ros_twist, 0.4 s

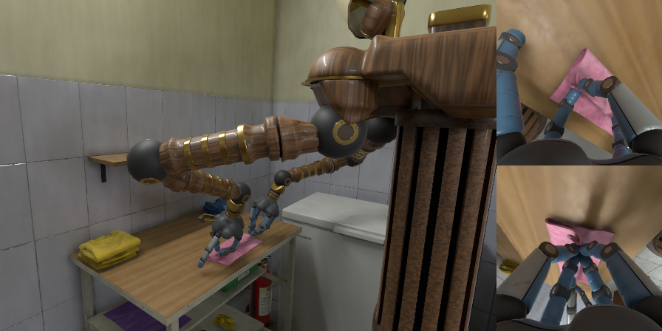R 579 -173 55, 32 34 -88, -80 60 -6, 3, tips 0 -13 179, 13 2 179, 1 9 181, -8 -2 183. L 581 59 51, 37 -7 -92, 93 8 37, 3, tips 0 12 178, 115 0 177, 0 -11 177, -116 0 177. Base. Camera -132 897 592, 56 -81 -17, -82 -58 3

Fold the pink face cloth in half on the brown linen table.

right_twist: {linear: {x: -0.023, y: -0.006, z: -0.027}, angular: {x: 0.00, y: 0.00, z: 0.00}}
right_gripper: {position: 0.000}
right_thumb: {thumb_x: 0.000, thumb_y: 0.000, thumb_z: 0.000}
right_index: {index_x: 0.000, index_y: 0.000, index_z: 0.000}
right_middle: {middle_x: 0.000, middle_y: 0.000, middle_z: 0.000}
right_ring: {ring_x: 0.000, ring_y: 0.000, ring_z: 0.000}
left_twist: {linear: {x: 0.010, y: 0.003, z: -0.027}, angular: {x: 0.00, y: 0.00, z: 0.00}}
left_gripper: {position: 0.000}
left_thumb: {thumb_x: 0.000, thumb_y: 0.000, thumb_z: 0.000}
left_index: {index_x: 0.000, index_y: 0.000, index_z: 0.000}
left_middle: {middle_x: 0.000, middle_y: 0.000, middle_z: 0.000}
left_ring: {ring_x: 0.000, ring_y: 0.000, ring_z: 0.000}
cmd_vel: {linear: {x: 0.000, y: 0.000}, angular: {z: 0.000}}
